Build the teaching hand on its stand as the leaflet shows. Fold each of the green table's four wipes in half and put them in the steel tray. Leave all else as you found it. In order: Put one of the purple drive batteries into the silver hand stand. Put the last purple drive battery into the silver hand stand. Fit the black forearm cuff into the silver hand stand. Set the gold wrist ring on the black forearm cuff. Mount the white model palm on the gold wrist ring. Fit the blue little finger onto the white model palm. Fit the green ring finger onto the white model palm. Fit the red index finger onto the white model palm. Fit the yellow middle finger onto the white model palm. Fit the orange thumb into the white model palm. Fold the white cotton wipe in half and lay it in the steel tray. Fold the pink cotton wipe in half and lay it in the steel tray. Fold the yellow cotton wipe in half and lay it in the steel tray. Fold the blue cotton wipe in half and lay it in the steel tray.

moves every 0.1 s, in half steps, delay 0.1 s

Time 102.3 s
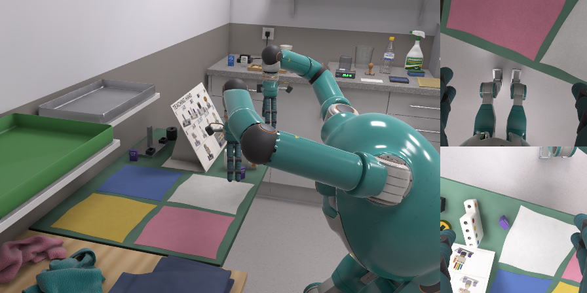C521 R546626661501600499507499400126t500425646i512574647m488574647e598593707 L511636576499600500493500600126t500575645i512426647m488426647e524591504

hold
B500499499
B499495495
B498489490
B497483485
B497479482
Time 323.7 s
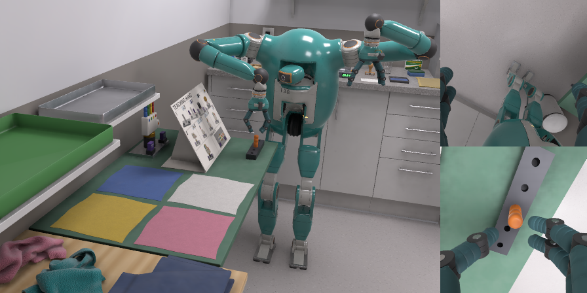C521 R544665742500600500599500517032t500475646i512524647m488524646e478585770 L649601720500600500404500472126t500575645i512426647m488426647e714570745

R500500500
hold
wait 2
R500502500t500501500i500499500m500499500
R500504500
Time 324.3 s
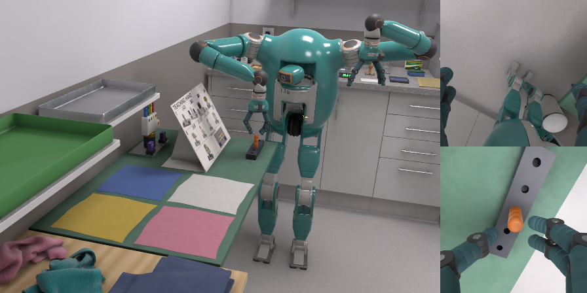C521 R544665742500600500599500517032t500475646i512524647m488524646e478585770 L649601720500600500404500472126t500575645i512426647m488426647e714570745

R500510500
R500512500500498500500
R500516500
R500516500
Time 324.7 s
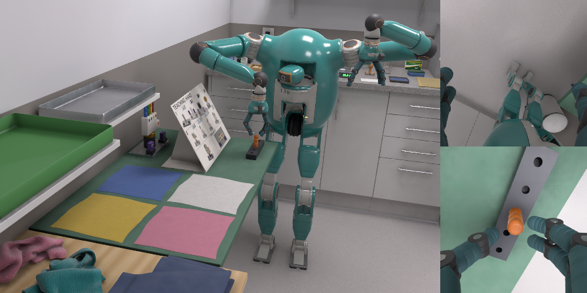C521 R544668742500600500598500518030t500476645i512523647m488523646e478587770 L649601720500600500404500472126t500575645i512426647m488426647e714570745

R502516501
R502514501
R499510502
R499506502
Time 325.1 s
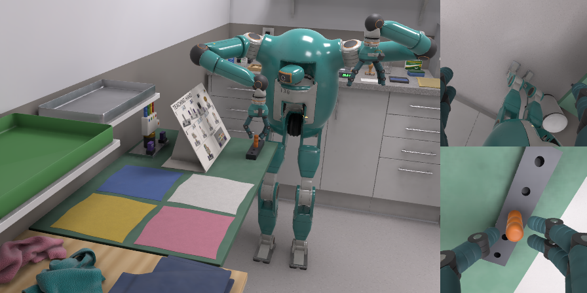C521 R544671742500600500598500518030t500476645i512523647m488523646e478589770 L649601720500600500404500472126t500575645i512426647m488426647e714570745

R500504500
hold
hold
Rt500504500i500495500m500496500
Rt500505500
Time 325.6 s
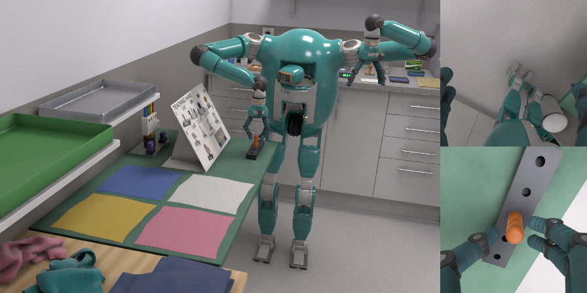C521 R544671742500600500598500518030t500476645i512523647m488523646e478589770 L649601720500600500404500472126t500575645i512426647m488426647e714570745

Rt500505500i500494500m500496500
Rt500505500i500494500m500496500
Rt500505500i500494500m500496500
Rt500505500i500494500m500496500
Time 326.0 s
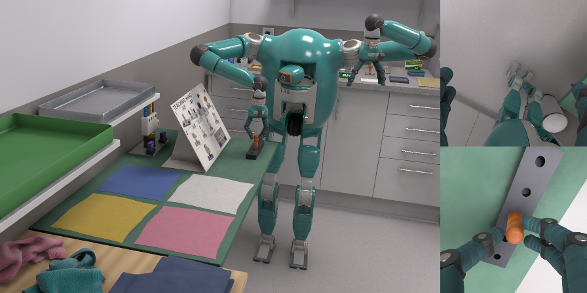C521 R544671742500600500598500518017t500482645i512516647m488518646e478589770 L649601720500600500404500472126t500575645i512426647m488426647e714570745

Rt500501500i500499500m500496500
Rm500496500
Rm500496500
Rm500495500
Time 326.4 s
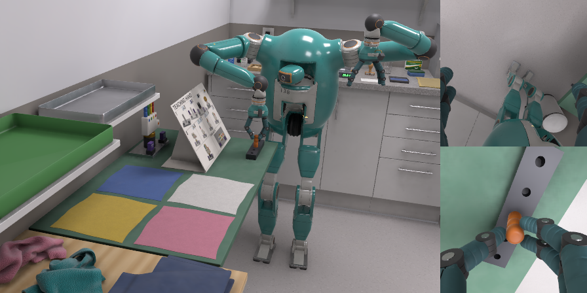C521 R544671742500600500598500518014t500483646i512515647m488513647e478589770 L649601720500600500404500472126t500575645i512426647m488426647e714570745

Rt500504499i500496499m500499500
Rt500509497i500492497m500496498
Rt500514495i500489496m500493497
Rt500514494i500489496m500491496
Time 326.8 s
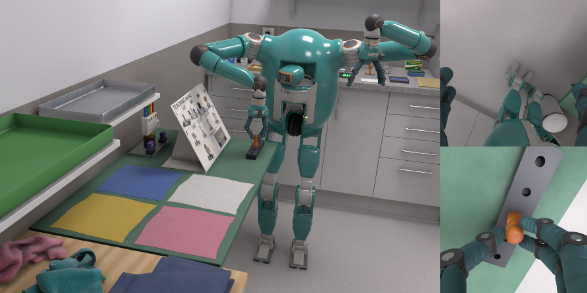C521 R544671742500600500598500518011t500485646i512514647m488512647e478589770 L649601720500600500404500472126t500575645i512426647m488426647e714570745

Rt500509496i500492497m500494497
Rt500508497
hold
hold
